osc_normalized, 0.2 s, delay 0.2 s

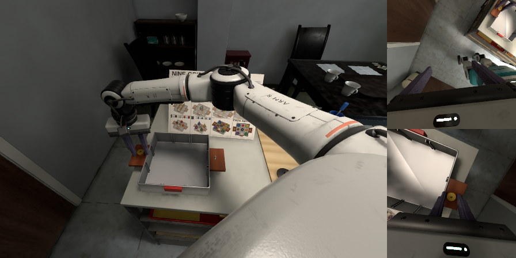R 560 -85 81, 0 -1 -100, 45 89 -1, 36. L 301 322 497, 0 0 -100, 0 -100 0, 128. Base. Head -34 45. Camera 137 -46 572, 59 -40 -70, -57 -82 0

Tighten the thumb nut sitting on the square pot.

[0.000, 0.000, 0.000, 0.009, 0.011, 0.667, 0.44, 0.000, 0.000, 0.000, 0.000, 0.000, 0.000, -1.00, 0.000, 0.000, 0.000, 0.000, 0.000]
